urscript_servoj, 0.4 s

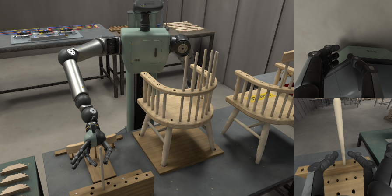R joints 99 39 -131 74 2 -15 -155, 860 -268 834, 90 21 -39, 22 -97 0, 23, tips 0 -21 145, 23 103 129, 0 19 147, -23 102 129. L joints -10 29 -118 49 25 -24 -74, -140 295 212, 0 -2 -100, 100 1 0, 20, tips 0 20 145, 23 -18 146, 0 -18 146, -23 -18 146. Torso joints 555. Base. Camera 1656 -192 1566, -87 12 -48, 12 99 3
servoj([1.7329, 0.6786, -2.2788, 1.2901, 0.0434, -0.2586, -2.7081]) # right
rq_move(209) # right
set_thumb([0.000, -0.021, 0.145]) # right
set_index([0.023, 0.103, 0.129]) # right
set_middle([0.000, 0.019, 0.147]) # right
set_ring([-0.023, 0.102, 0.129]) # right
servoj([-0.1737, 0.5018, -2.0645, 0.8477, 0.4403, -0.4192, -1.2893]) # left
rq_move(215) # left
set_thumb([0.000, 0.020, 0.145]) # left
set_index([0.023, -0.018, 0.146]) # left
set_middle([0.000, -0.018, 0.146]) # left
set_ring([-0.023, -0.018, 0.146]) # left
set_torso([0.555])
set_base([0.000, 0.000, 0.0000])

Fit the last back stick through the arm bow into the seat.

servoj([1.6896, 0.6031, -2.2558, 1.1525, 0.0325, -0.2012, -2.6829]) # right
rq_move(236) # right
set_thumb([0.000, -0.017, 0.143]) # right
set_index([0.023, 0.101, 0.131]) # right
set_middle([0.000, 0.013, 0.145]) # right
set_ring([-0.023, 0.100, 0.131]) # right
rq_move(214) # left
set_index([0.023, -0.019, 0.147]) # left
set_middle([0.000, -0.019, 0.147]) # left
set_ring([-0.023, -0.019, 0.147]) # left
